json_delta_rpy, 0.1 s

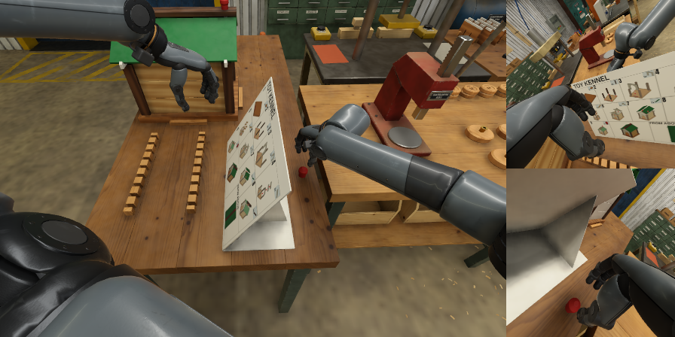R 654 146 96, -1 0 -100, 70 71 -1, 45, tips 17 16 123, 26 78 125, 6 78 125, -15 78 121. L 485 383 313, 0 0 -100, -91 42 0, 46, tips 17 -16 124, 26 -78 125, 6 -78 125, -15 -78 121. Base. Head 29 49. Camera 119 38 630, 58 32 -75, 48 -88 0

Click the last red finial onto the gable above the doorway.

{"right": {"position": {"x": 0.5, "y": 0.5, "z": -9.0}}}
